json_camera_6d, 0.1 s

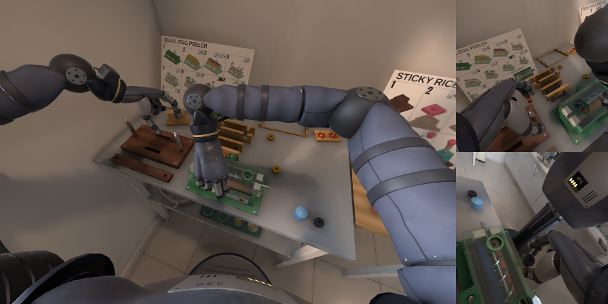R -25 85 469, -1 62 78, 24 76 -60, 33, tips 15 23 125, 24 71 126, 6 71 126, -10 40 66, -22 40 59. L -179 -89 508, 37 72 59, -51 68 -52, 64, tips 15 -7 124, 24 -86 125, 7 -86 126, -10 -40 66, -22 -39 59. Base. Head 6 52. Camera 542, 0 -61 -79
{"right": {"position": [-0.025, 0.085, 0.469], "rotation": [0.970, -0.181, 0.161, 0.242, 0.764, -0.599], "gripper": 0.033, "thumb": [0.015, 0.023, 0.125], "index": [0.024, 0.071, 0.126], "middle": [0.006, 0.071, 0.126], "ring": [-0.010, 0.040, 0.066], "little": [-0.022, 0.040, 0.059]}, "left": {"position": [-0.179, -0.089, 0.508], "rotation": [0.776, 0.111, -0.620, -0.514, 0.682, -0.521], "gripper": 0.064, "thumb": [0.015, -0.007, 0.124], "index": [0.024, -0.086, 0.125], "middle": [0.007, -0.086, 0.126], "ring": [-0.010, -0.040, 0.066], "little": [-0.022, -0.039, 0.059]}, "base": [0.000, 0.000, 0.000], "head": [0.109, 0.913]}

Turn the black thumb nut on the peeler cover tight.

{"right": {"position": [-0.024, 0.086, 0.471], "rotation": [0.755, -0.517, 0.403, 0.655, 0.598, -0.461], "gripper": 0.033, "thumb": [0.015, 0.023, 0.125], "index": [0.024, 0.071, 0.126], "middle": [0.006, 0.071, 0.125], "ring": [-0.010, 0.040, 0.066], "little": [-0.022, 0.040, 0.059]}, "left": {"position": [-0.179, -0.088, 0.509], "rotation": [0.776, 0.111, -0.621, -0.514, 0.682, -0.521], "gripper": 0.065, "thumb": [0.015, -0.007, 0.124], "index": [0.023, -0.086, 0.126], "middle": [0.007, -0.087, 0.126], "ring": [-0.010, -0.041, 0.065], "little": [-0.021, -0.040, 0.059]}, "base": [0.000, 0.000, 0.000], "head": [0.110, 0.913]}
